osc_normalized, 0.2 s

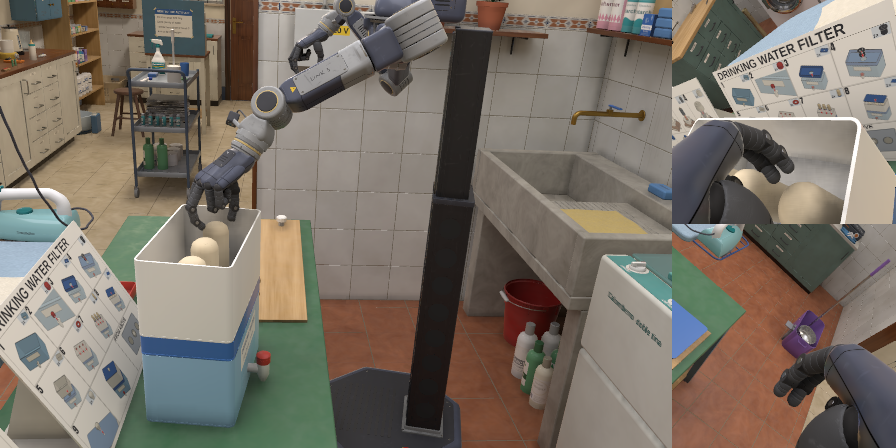R 387 -335 475, 0 0 -100, 94 33 0, 53, tips 15 13 124, 24 81 126, 7 81 125, -10 40 66, -21 39 59. L 357 624 312, 1 1 -100, -67 -74 -1, 53, tips 17 -12 125, 24 -80 125, 6 -80 126, -10 -42 59, -22 -41 54. Base. Camera -23 1652 740, 13 -92 -37, -98 -16 6

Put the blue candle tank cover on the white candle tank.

[-0.003, 0.002, 0.001, 0.000, 0.000, 0.000, -0.10, 0.000, 0.000, 0.000, 0.000, 0.000, 0.000, 0.000, 0.000, 0.000, 0.000, 0.000, 0.000, 0.000, 0.000, 0.000, -0.002, -0.001, 0.169, 0.000, 0.000, 0.000, -0.10, 0.000, 0.000, 0.000, 0.000, 0.000, 0.000, 0.000, 0.000, 0.000, 0.001, 0.005, 0.014, 0.006, 0.009, 0.025, 0.000, 0.000, 0.000]
